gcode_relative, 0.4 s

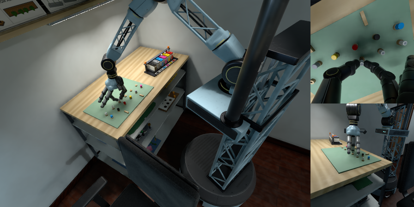R 613 440 870, 0 6 -100, 11 99 6, 8, tips 0 -18 176, 30 122 160, 0 13 178, -30 120 161. Base. Camera -237 684 1606, 60 -38 -70, -61 -79 -9

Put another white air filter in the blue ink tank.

G91 G1 X19.8 Y-57.0 Z36.0 A0.0 B0.0 C0.0 S0.0
M100 (thumb) 0.0 1.1 -0.7
M100 (index) 0.0 -9.6 6.2
M100 (ring) 0.0 -8.8 6.6
